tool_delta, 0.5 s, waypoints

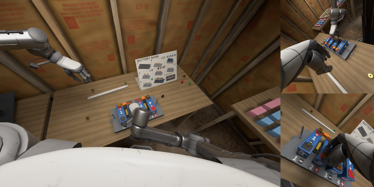R -49 636 261, -1 100 0, -36 0 93, 15, tips 16 35 133, 26 65 134, 5 66 134, -11 46 60. L -357 429 394, 1 100 0, -100 1 7, 28, tips 15 -29 134, 26 -73 136, 7 -72 135, -11 -43 71. Base. Head 5 55. Camera 762, 0 82 57, 100 0 0

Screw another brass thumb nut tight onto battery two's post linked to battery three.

R498501499500499503507t500497500i500505500m500505500r500499501 L499499500500500500500t500500500i500500500m500499500r500500500 E501500
